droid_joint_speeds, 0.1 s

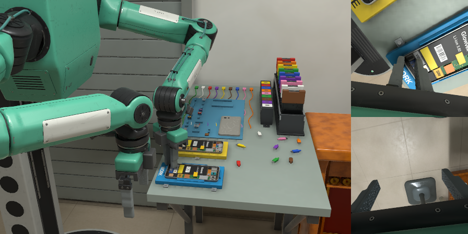R joints 63 79 -79 132 -104 82 -127, 395 -360 149, 0 0 -100, 0 100 0, 110. L joints 75 14 -108 110 68 -76 -29, 402 -25 34, 0 0 -100, 77 -64 -1, 19. Torso joints 693. Base. Camera 626 -1062 666, -18 89 -41, 98 18 -3

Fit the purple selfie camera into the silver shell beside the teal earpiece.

[0.00, 0.00, 0.00, 0.00, 0.00, 0.00, 0.00, 0.00, 0.04, 0.01, 0.04, 0.05, 0.04, -0.04, 0.02, 0.83, 0.000, 0.000, 0.000, 0.00]
